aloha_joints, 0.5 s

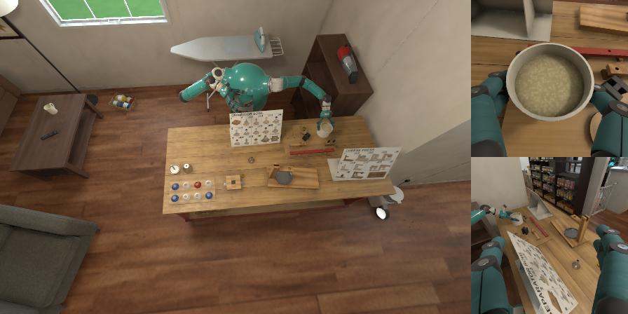R joints 85 54 -18 124 98 -61 106, 358 26 1321, 20 93 -29, 98 -21 1, 126, tips 0 -75 146, 12 74 147, -12 74 147. L joints -45 42 67 105 -88 52 -115, 175 723 980, 76 26 -60, 33 -95 0, 93, tips 0 56 146, 12 -54 147, -12 -54 147. Torso joints 470. Base. Camera 1238 203 2351, -41 -9 -91, -24 97 1
[-0.784, 0.734, 1.165, 1.838, -1.536, 0.916, -2.002, 0.73, 0.000, 0.056, 0.146, 0.012, -0.054, 0.147, -0.012, -0.054, 0.147, 1.486, 0.935, -0.314, 2.160, 1.702, -1.057, 1.858, 1.00, 0.000, -0.075, 0.146, 0.012, 0.074, 0.147, -0.012, 0.074, 0.147, 0.470, 0.000, 0.000, 0.000]

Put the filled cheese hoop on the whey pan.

[-0.783, 0.808, 1.170, 1.943, -1.568, 0.908, -1.861, 0.62, 0.000, 0.026, 0.144, 0.012, -0.029, 0.146, -0.012, -0.031, 0.146, 1.484, 0.936, -0.313, 2.160, 1.703, -1.057, 1.857, 1.00, 0.000, -0.075, 0.146, 0.012, 0.074, 0.147, -0.012, 0.074, 0.147, 0.470, 0.000, 0.000, 0.000]
